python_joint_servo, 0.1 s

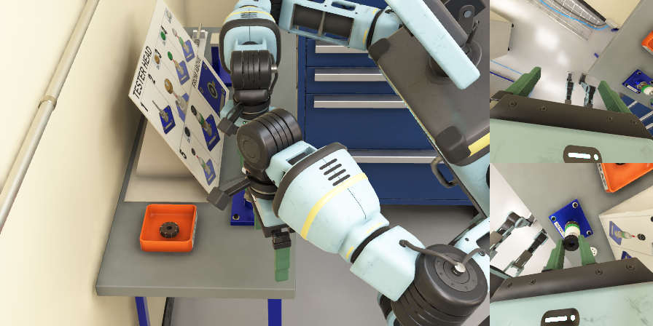R joints 131 38 -88 114 -81 93 -160, 453 -142 122, 0 0 -100, 83 -55 0, 27. L joints 131 38 -75 99 -79 109 -117, 507 190 211, 0 0 -100, 0 -100 0, 110. Torso joints 330. Base. Camera 743 1085 1091, -17 -77 -61, -97 24 -3
right.servo_j([2.289, 0.663, -1.542, 1.998, -1.411, 1.630, -2.784])
right.gripper.move(0.027)
left.servo_j([2.294, 0.667, -1.313, 1.725, -1.382, 1.900, -2.035])
left.gripper.move(0.110)
torso.move(0.330)
base.move(0.000, 0.000, 0.000)

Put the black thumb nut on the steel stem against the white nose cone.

right.servo_j([2.286, 0.669, -1.544, 1.996, -1.413, 1.635, -2.803])
right.gripper.move(0.000)
